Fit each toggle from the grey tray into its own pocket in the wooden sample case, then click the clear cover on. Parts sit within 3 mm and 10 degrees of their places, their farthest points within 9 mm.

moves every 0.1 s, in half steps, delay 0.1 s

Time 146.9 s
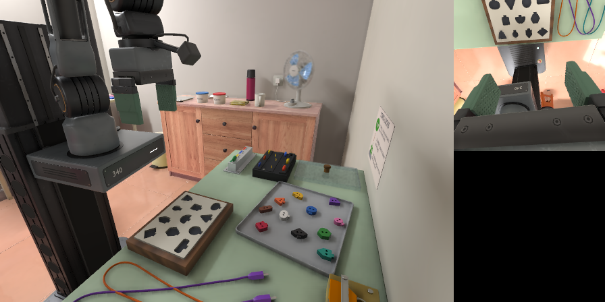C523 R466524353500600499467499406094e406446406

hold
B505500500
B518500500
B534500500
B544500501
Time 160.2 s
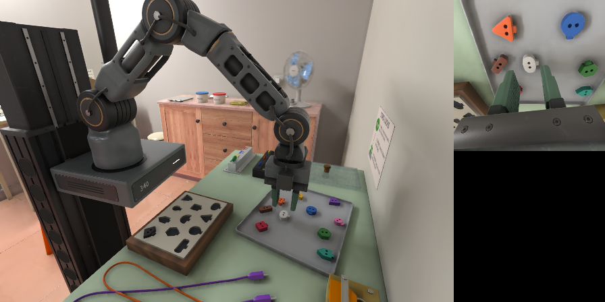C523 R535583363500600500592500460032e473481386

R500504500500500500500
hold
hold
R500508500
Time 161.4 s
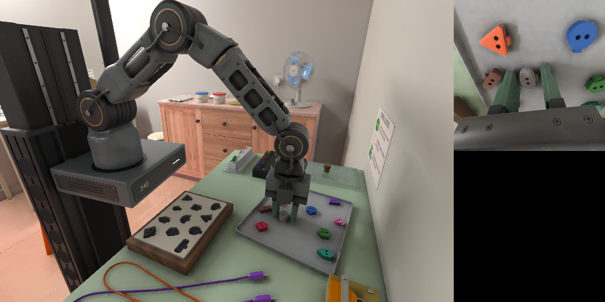C523 R536591363500600500592500460032e477485385

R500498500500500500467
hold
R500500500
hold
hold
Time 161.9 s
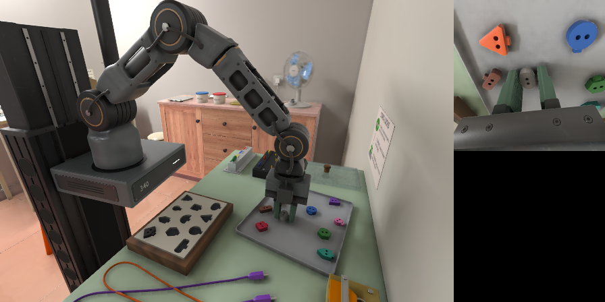C523 R536591363500600500592500460024e476485385

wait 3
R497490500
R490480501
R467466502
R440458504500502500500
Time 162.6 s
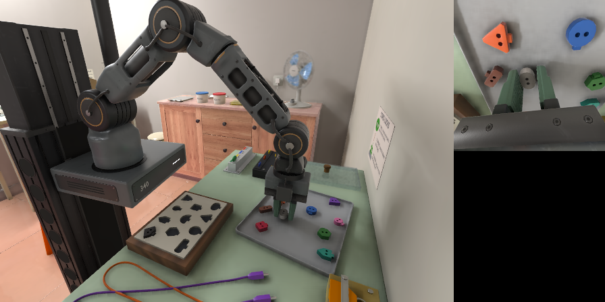C523 R535589363500600500592500460023e475484386

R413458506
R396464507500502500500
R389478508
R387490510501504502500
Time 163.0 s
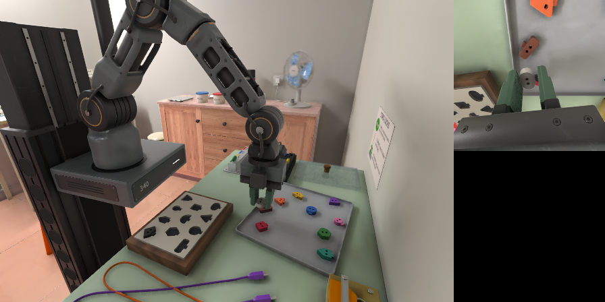C523 R518581364501600499591499459024e463471388

R399500508
R413504506500502503500
R443510504
R470514502
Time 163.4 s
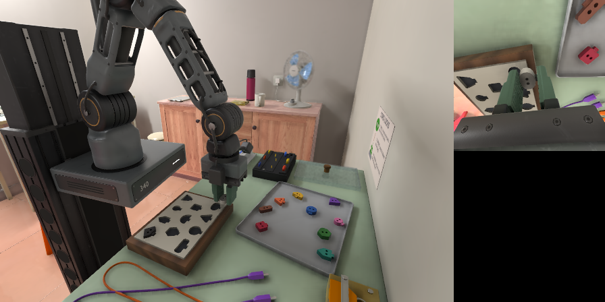C523 R497580366501600500590499457023e451463389

R490514501
R497512500
R500506500
hold
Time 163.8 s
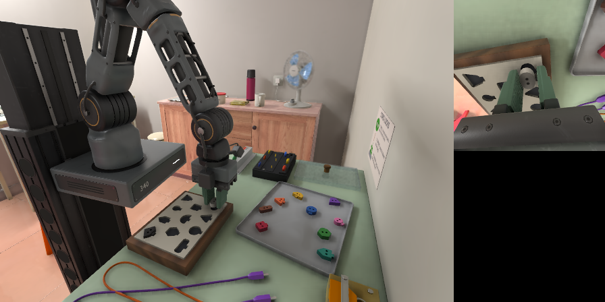C523 R493583366500600500590500457023e451463389

hold
R500504500
R500506500
R500510500499502498500
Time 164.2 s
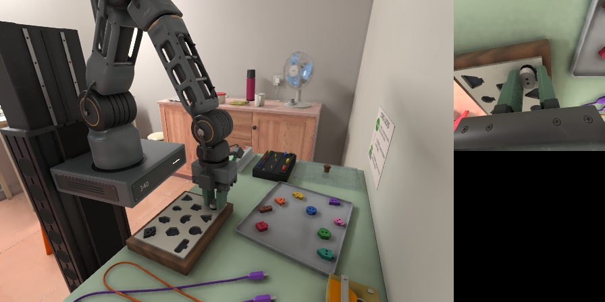C523 R493584366500600500590500457023e452463389

R500510500
R500508500500500500500
R500506500
R500504500
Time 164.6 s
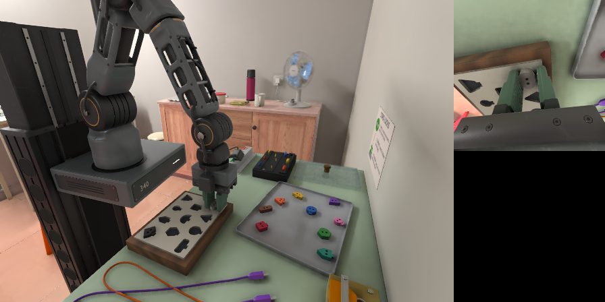C523 R493586366500600499590499457023e453464388

hold
R500500500
hold
hold
R500500500500500500510
R500500500500500500506
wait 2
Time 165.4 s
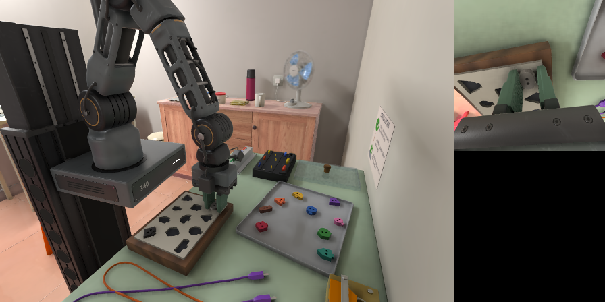C523 R493586366500600499590499457025e453464388

hold
hold
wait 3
R502492499
R506484500500496500500
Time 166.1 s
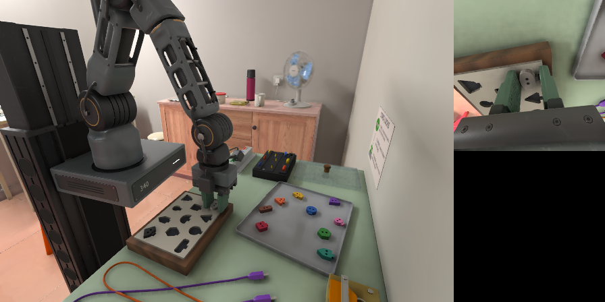C523 R493586366500600499590499457029e453464388

R520474502500486500500
R538472504500474500511
R565476505500458500500
R587484507500442500500
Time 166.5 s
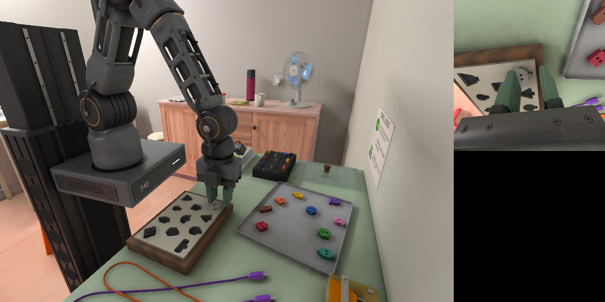C523 R497581367501600499594499466029e452463390

R600494507500432500500
R599504508500432500500
R582516506500446500500
R559522505500462500500
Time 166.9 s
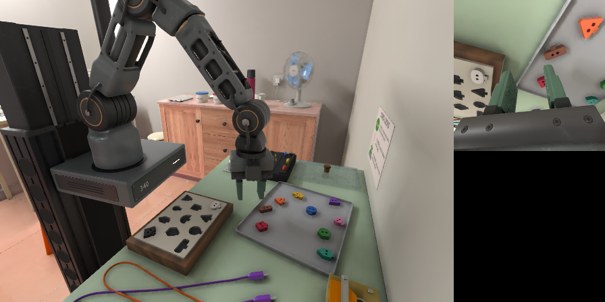C523 R517579368500600499599500511040e462469390

R534520503502478499500
R514514501502490499500
R503508500
R500504500
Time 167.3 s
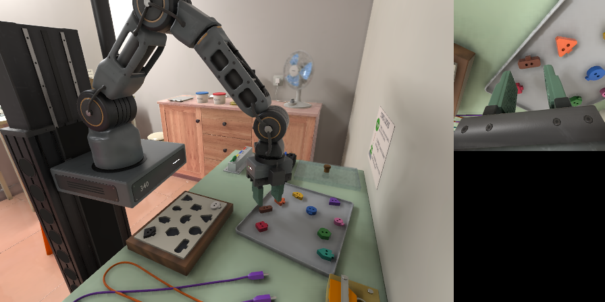C523 R525583369500600500595500530040e468474389

hold
hold
R500508500
R500518500
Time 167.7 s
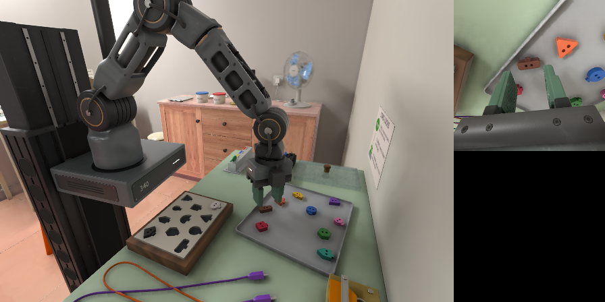C523 R525584369501600500595500530040e468475389

R500526500
R500528500
R500522500
R500516500
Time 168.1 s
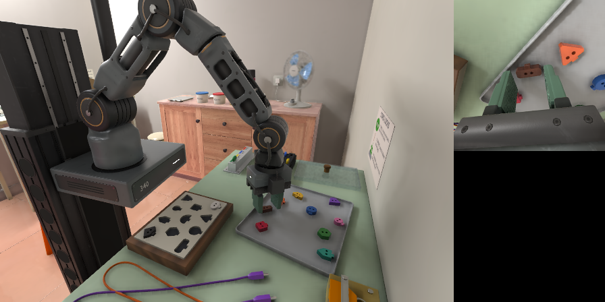C523 R525589369500600500595500530040e471477388

hold
hold
R500500500500500500460
hold
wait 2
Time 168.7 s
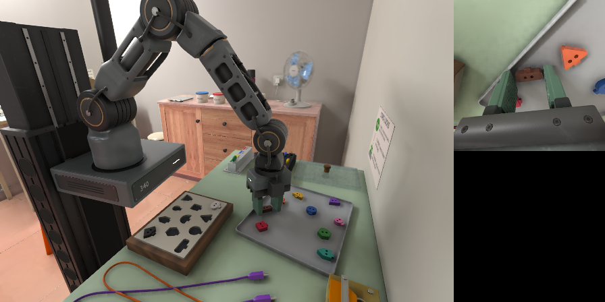C523 R525590369500600500595500530040e471478388

hold
hold
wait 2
R499490498
R497480497500504500500
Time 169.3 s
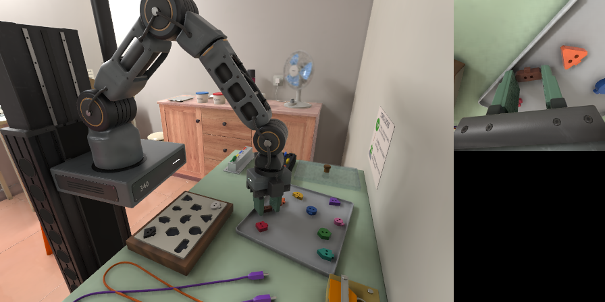C523 R525590369500600500595500530034e471478388

R488466492500516500500
R478460487500528500500
R465458477500546500500
R454464468500562500500
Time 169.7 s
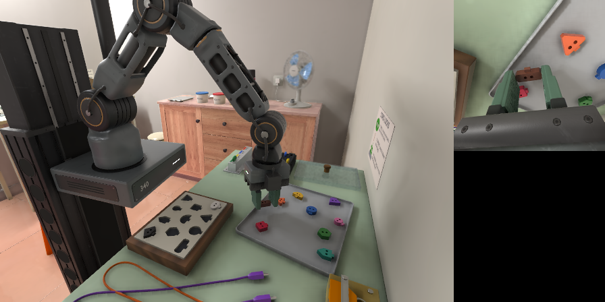C523 R523584367501600500598499520034e467474388

R448476463500572500500
R443490461500578500500
R442498460500580500500
R441500458500580503500
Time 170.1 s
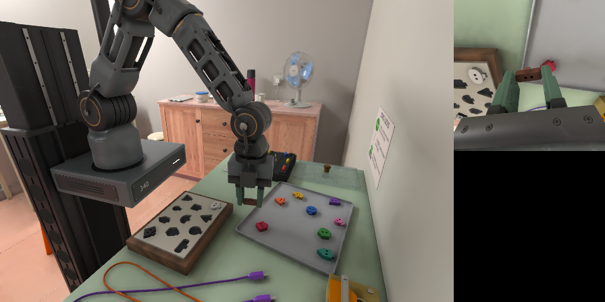C523 R512579360501600500595499469034e459468386

R439500460500580503500
R439500460500582500500
R439500460500582500500
R441500458500580500500
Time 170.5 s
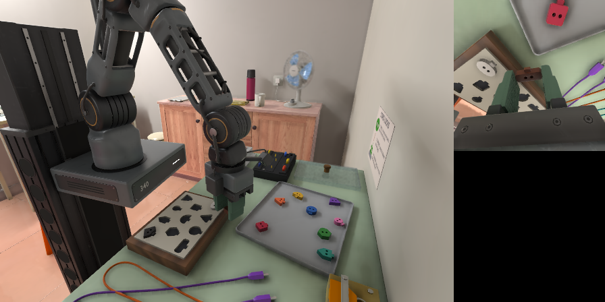C523 R499579351501600500561499421034e453466383

R442500460498580501500
R441500461498580501500
R442500463500578500500
R448500463500572500500
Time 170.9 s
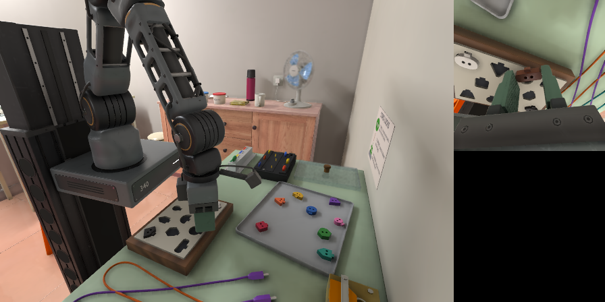C523 R487579343501600499506499400034e447464379

R456502470501560502500
R468504478501546502500
R481510487498528501500
R490514495498512501500
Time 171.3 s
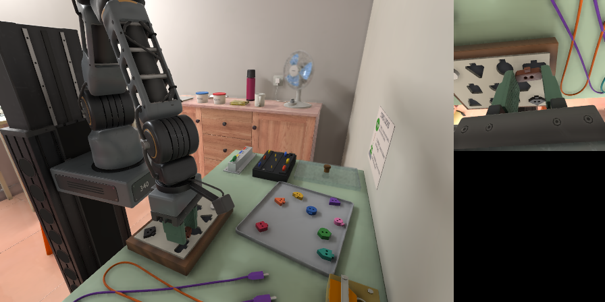C523 R477579336501600500462500408034e443464376

R496514498
R499510498
R502506499
hold
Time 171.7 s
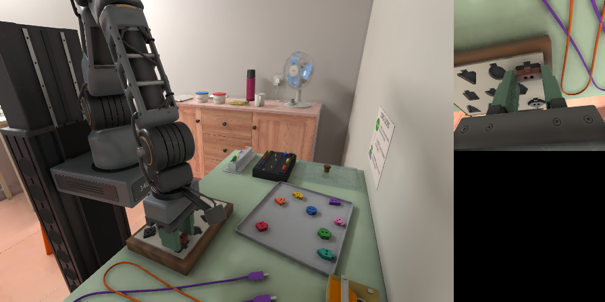C523 R476582335500600499457499410034e443465375

hold
hold
R498504501
R498508501
R500510500
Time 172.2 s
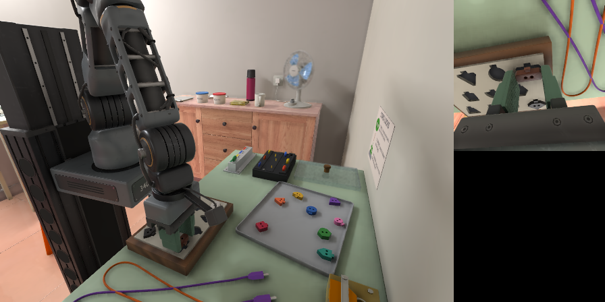C523 R476583335500600499457499410034e444465374

R501510502
R501508502
R500506500
hold
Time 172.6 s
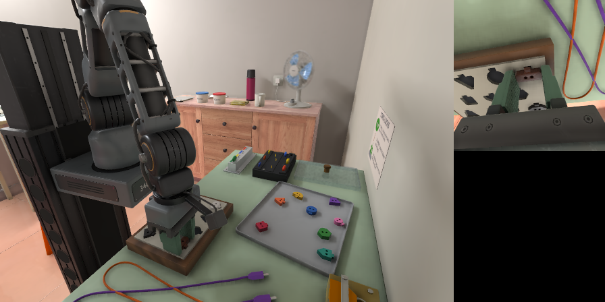C523 R476585335500600499457499410034e445466373

hold
R500500500500502500510
R500500500500502500506
hold
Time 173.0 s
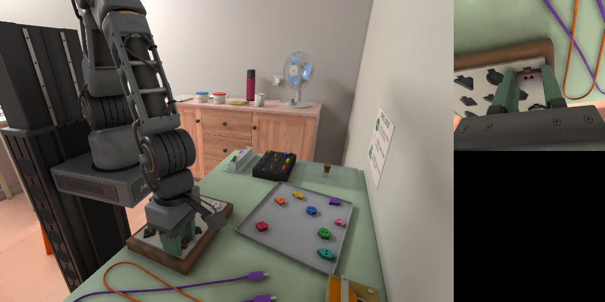C523 R476585335500600499456499410034e445466373

hold
hold
hold
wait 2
R500492500
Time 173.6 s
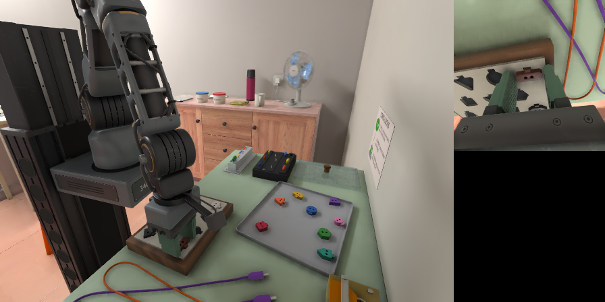C523 R476585335500600499456499410040e445466373

R504484502500498500500
R515478503500492500500
R534474505500484500494
R559478508500472500500
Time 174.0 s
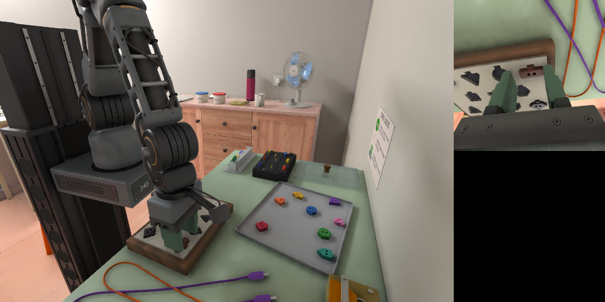C523 R478581336500600499460499408040e444465375

R581484512500462500500
R600494515500454500500
R610498514500450500500
R614500516500448500500
